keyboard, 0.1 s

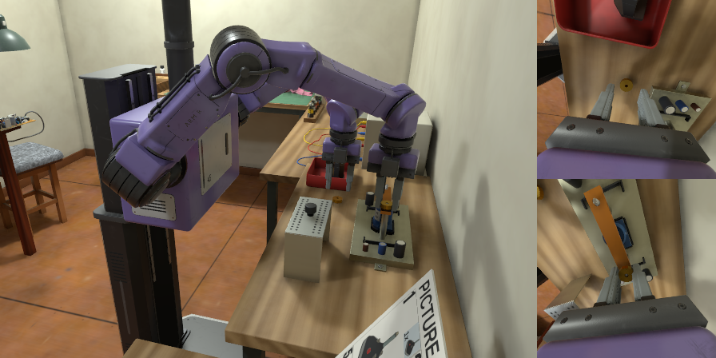R 263 401 785, 1 100 0, 91 -1 -42, 24. L 195 454 992, 0 100 0, 97 0 -26, 43. Base. Camera 1329, 1 41 91, 100 -1 0

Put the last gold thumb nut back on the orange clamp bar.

R> x24
